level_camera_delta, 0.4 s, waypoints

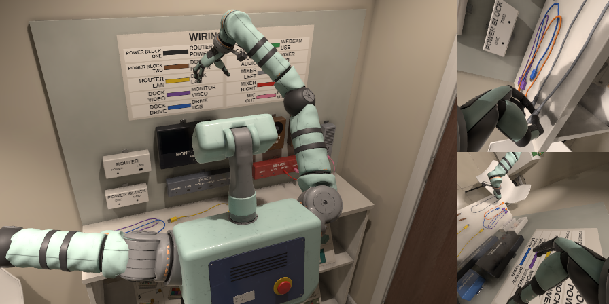R -48 316 1092, 13 85 52, -98 19 -7, 81, tips 13 -10 103, 18 89 104, 3 90 105. L -436 903 824, -33 94 -11, 33 0 -94, 0, tips 15 -31 90, 16 -47 91, 5 -38 54. Base. Camera 921, 0 48 88, 100 -1 0

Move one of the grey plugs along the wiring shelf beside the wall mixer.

R500500500500500500500t500500500i500500500 L500420500500500500501t501491495i501509494m500500499 B500500500
